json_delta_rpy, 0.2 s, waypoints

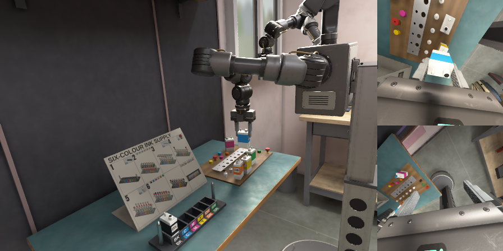R 421 -279 431, 0 0 -100, -42 -91 0, 110. L 361 198 210, 0 -1 -100, -99 -12 0, 51. Base. Camera -133 1209 606, 61 -74 -28, -78 -61 -10

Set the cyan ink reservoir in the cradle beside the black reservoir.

{"right": {"position": {"x": -0.5, "y": -0.5, "z": 0.5}, "rotation": {"roll": 0.0, "pitch": -0.1, "yaw": 0.0}}, "left": {"position": {"x": 2.1, "y": 128.2, "z": 0.1}, "rotation": {"roll": 0.3, "pitch": 0.0, "yaw": -0.3}, "grip": 0.37}, "base": {"forward": 0.2, "left": 0.0, "turn_left": 0.0}}
